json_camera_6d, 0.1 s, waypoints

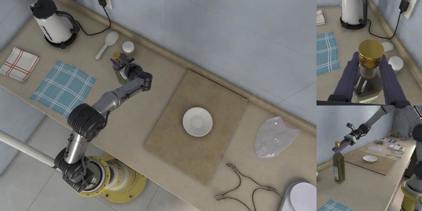R -183 -208 998, -55 -50 67, 77 -61 18, 33. Camera 1138, -1 -29 -96
{"arm": {"position": [-0.183, -0.208, 0.998], "rotation": [-0.322, -0.612, -0.722, 0.770, -0.613, 0.177], "gripper": 0.033}}

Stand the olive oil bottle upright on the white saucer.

{"arm": {"position": [-0.183, -0.207, 0.998], "rotation": [-0.323, -0.611, -0.723, 0.771, -0.613, 0.174], "gripper": 0.000}}
